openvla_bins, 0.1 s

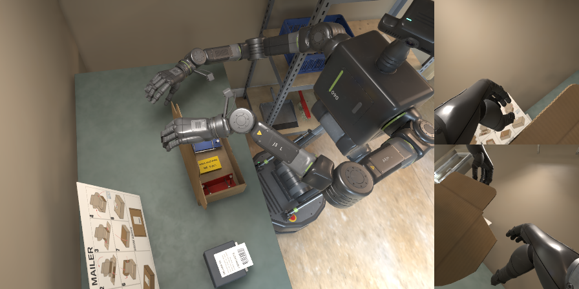R -209 -160 1127, -54 82 20, -29 4 -96, 90, tips 15 -6 125, 21 99 126, 4 99 125, -13 99 122, -27 100 105. L -129 -15 894, -57 41 71, 82 20 54, 20, tips 15 -29 124, 21 -64 125, 4 -64 126, -12 -64 122, -27 -67 109. Base. Camera 1960, 9 -46 -88

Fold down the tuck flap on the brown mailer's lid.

128 128 128 128 128 128 240 128 128 128 128 128 128 128 128 128 128 128 128 128 128 128 129 130 132 128 128 128 54 128 128 128 128 128 128 128 128 128 128 128 128 128 128 128 128 128 128
